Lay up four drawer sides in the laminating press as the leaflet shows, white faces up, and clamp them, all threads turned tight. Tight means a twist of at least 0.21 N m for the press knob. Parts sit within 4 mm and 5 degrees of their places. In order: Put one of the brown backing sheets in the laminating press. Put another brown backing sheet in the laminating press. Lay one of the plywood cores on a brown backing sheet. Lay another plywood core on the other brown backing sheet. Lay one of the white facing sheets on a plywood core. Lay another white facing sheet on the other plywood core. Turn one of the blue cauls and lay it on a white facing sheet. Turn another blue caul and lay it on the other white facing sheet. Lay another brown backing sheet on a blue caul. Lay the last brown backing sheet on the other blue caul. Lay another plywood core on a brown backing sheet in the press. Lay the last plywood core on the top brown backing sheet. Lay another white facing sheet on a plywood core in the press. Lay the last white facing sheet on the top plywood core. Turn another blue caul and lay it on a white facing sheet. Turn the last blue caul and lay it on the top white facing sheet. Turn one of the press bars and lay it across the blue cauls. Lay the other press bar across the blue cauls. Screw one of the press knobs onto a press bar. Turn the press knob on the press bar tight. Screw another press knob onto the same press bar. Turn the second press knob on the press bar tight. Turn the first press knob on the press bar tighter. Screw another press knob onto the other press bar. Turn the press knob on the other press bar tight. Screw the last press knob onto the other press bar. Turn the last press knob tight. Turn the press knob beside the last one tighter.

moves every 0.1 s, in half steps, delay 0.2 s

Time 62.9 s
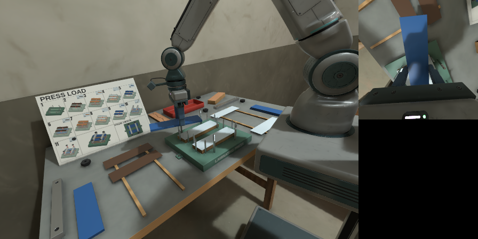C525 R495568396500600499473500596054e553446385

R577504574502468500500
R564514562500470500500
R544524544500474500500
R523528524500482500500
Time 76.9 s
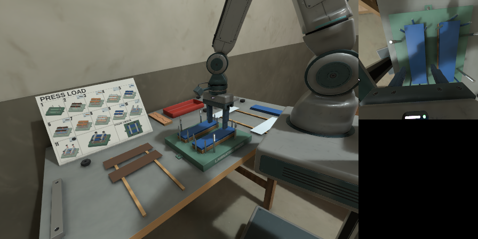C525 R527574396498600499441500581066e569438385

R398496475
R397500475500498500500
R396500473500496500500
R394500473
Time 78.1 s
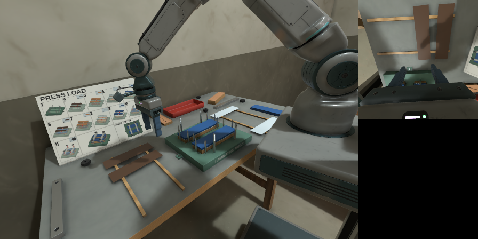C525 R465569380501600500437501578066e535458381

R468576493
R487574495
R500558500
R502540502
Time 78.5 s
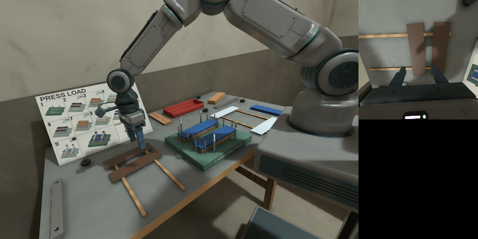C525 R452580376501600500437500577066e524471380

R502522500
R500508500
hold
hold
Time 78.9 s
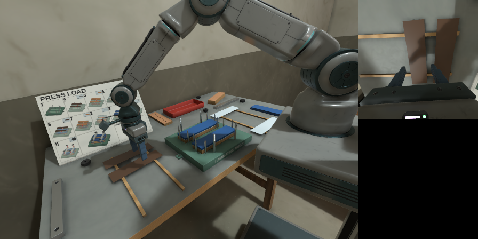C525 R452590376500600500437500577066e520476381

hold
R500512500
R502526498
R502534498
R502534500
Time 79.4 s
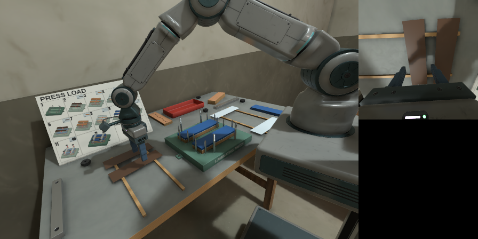C525 R452591376500600500437500577066e520477381

R500526502
R500520500
R500510500
hold
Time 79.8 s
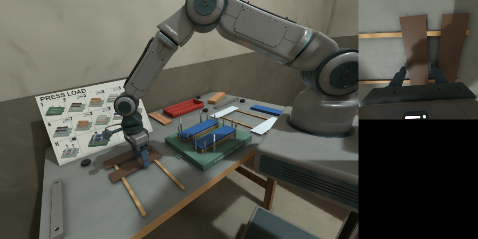C525 R452598376500600500437500577066e518480381

hold
R500498500
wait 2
R500500500500500500483
hold
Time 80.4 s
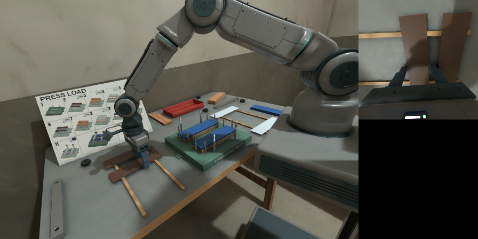C525 R452598376500600500437500577066e517481381

hold
hold
R500492500
R500478500500500500494
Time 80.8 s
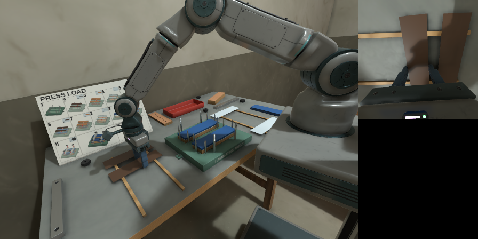C525 R452598376500600500437500577054e517481381

R500456500
R500432500
R502414502
R507402505
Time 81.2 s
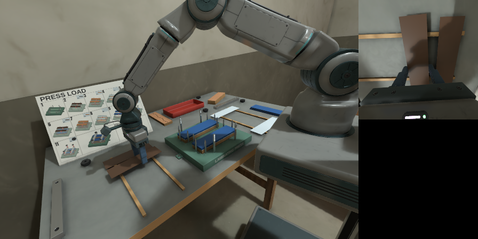C525 R452592376500600500437500577054e519478380

R524406515
R550422532
R574450548500502498500
R587476555
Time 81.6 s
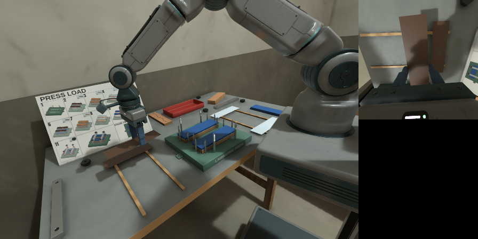C525 R455573378500600500437499577054e527467381

R590492559500502498500
R592498558500502500500
R592498558500504500500
R594500558
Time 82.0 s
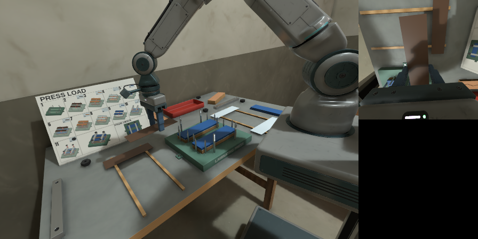C525 R473569390500600500438500578054e539456386

R592500558
R592500558500502498500
R592498558500504500500
R592500558500504500500
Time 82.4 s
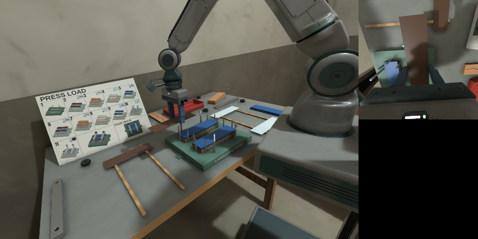C525 R492569402500600500439500579054e551448390

R585506553
R571516546
R550524532
R528526518500502500500
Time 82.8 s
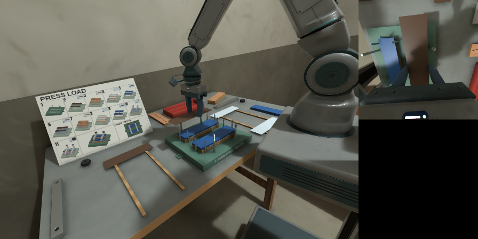C525 R510569413500600500441500580054e562444393

R512522508
hold
hold
hold
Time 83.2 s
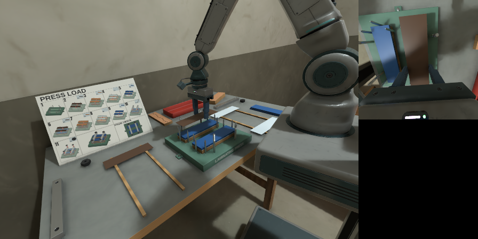C525 R515574417500600500441500581054e563444397

R502514500
R502530500
R502546500
R500550500
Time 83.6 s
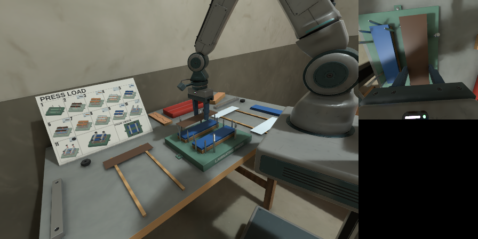C525 R515576417500600500441500581054e562445397

R502542500
R500528500
R500512500
hold
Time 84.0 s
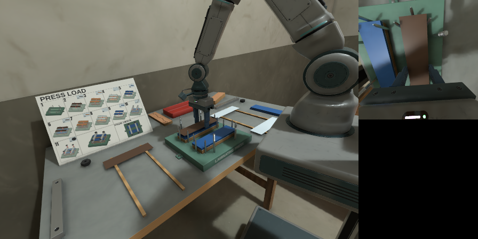C525 R515585417500600500441500581054e556450401

hold
R500502500500500500512
hold
hold
hold
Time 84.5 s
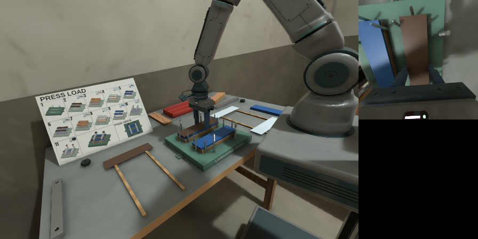C525 R515586417500600500441500581062e555450401

R500496500
R500482500
R498466500
R491442498e529472471
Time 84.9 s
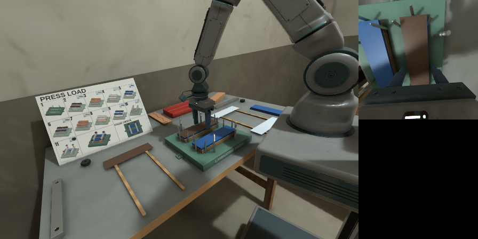C525 R515586417500600500441500581066e555451401

R478426492
R447432483
R417450475
R397476469
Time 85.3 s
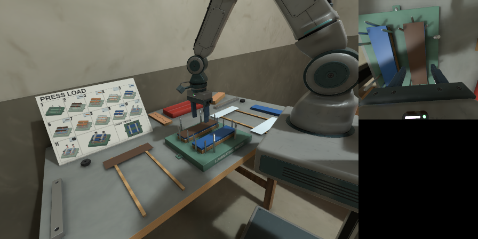C525 R513575416500600500441500581066e561445396

R391492466
R391500466
R391502466
R391502466
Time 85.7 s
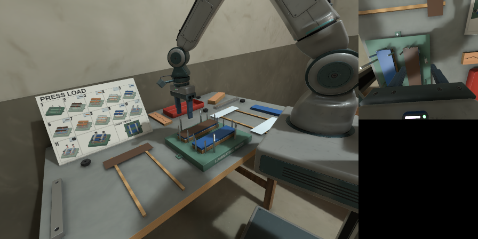C525 R494569410500600500441500581066e554448393

R391500466
R391500466
R391502466
R393506468500500500500
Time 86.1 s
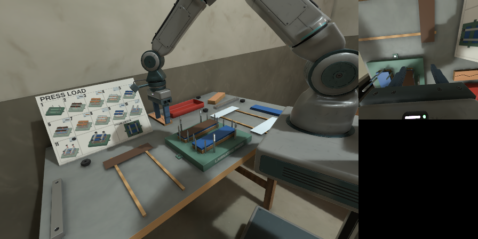C525 R472569403500600500441500581066e540457391

R397514469
R413538474
R432562478
R461578488
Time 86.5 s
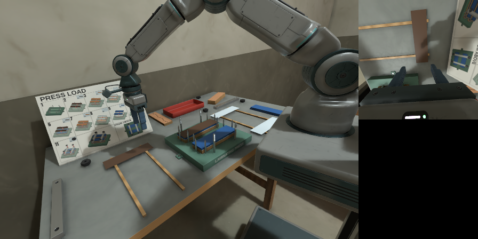C525 R449570396501600500441501581066e526470388

R485578497
R498562502
R500542502
R500520500
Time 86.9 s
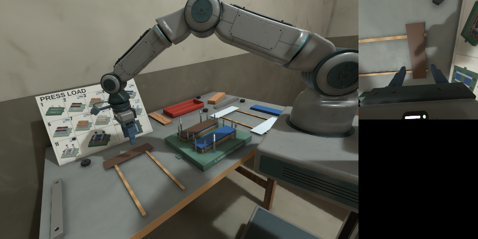C525 R440584393501600500441501581066e517484387

hold
hold
hold
hold
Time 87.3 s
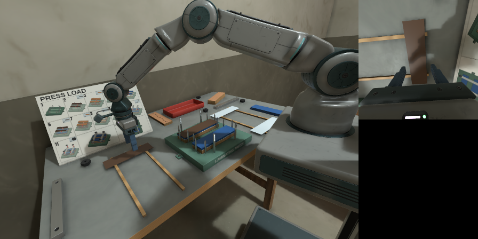C525 R440590393500600500441500581066e516487387

R502512498
R502526498
R502536498
R500534498
R500526498
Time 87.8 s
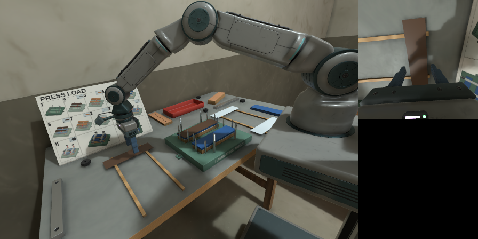C525 R440593392500600500441500581066e515489387

R502518500
R500508500
hold
R500500500
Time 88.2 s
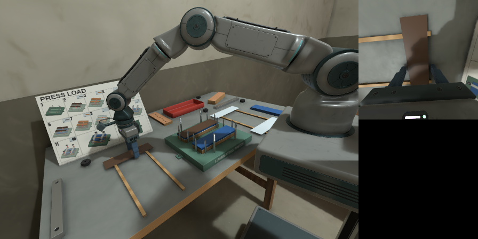C525 R440598392500600500441500581066e514492387

hold
R500500502500500500483
hold
R500500500
hold
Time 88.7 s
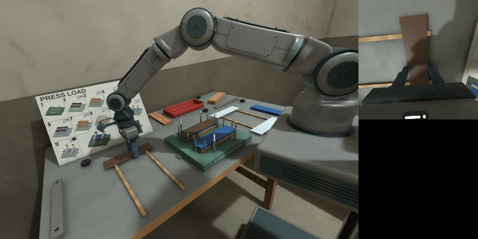C525 R440598392500600500441500581054e514492387

R500498500500500500494
R500484500
R500466500
R500440500
R502420500
R508404500
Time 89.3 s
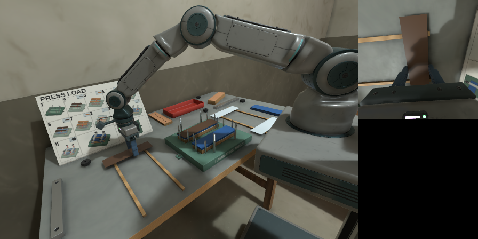C525 R440595392500600500441500581054e515490387

R520400500
R549414502
R580440503
R604468507
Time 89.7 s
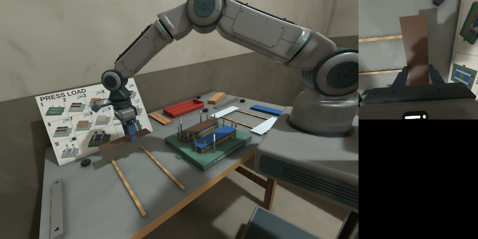C525 R442577392500600500441500581054e520479387

R610488505
R611498505
R613500505
R613498505
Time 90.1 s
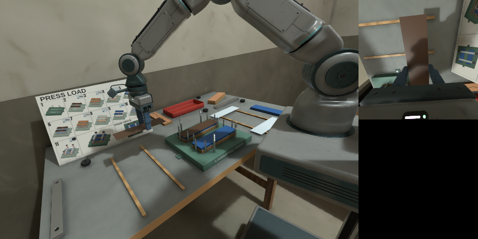C525 R461569393500600500441500581054e534461387

R611498505
R611498505
R613500505
R613500505
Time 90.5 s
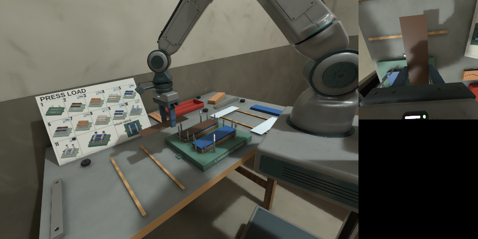C525 R484569394500600500441500581054e547450387

R611498505
R611498505
R610502505
R597510504
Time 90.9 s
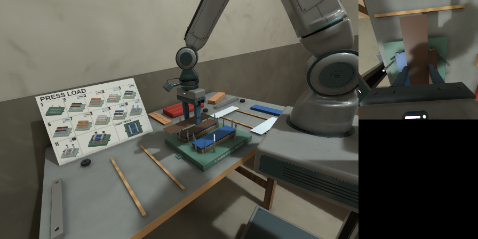C525 R507569395500600500441500581054e561442385

R578518504
R549526502
R523526501
R506518501
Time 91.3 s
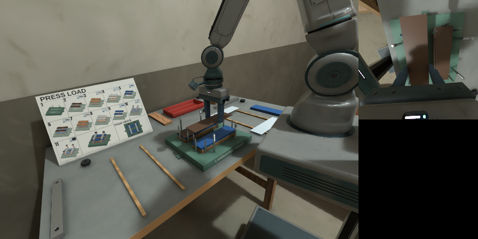C525 R527571396500600500441500581054e571437383

hold
hold
hold
hold
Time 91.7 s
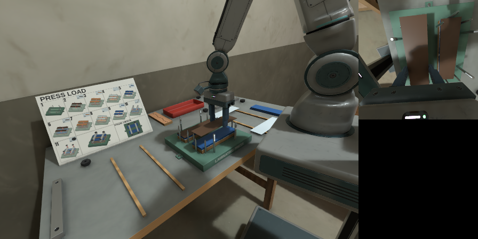C525 R530574397500600500441500581054e569438385

R500514500
R500530500
R500544500
R500548500
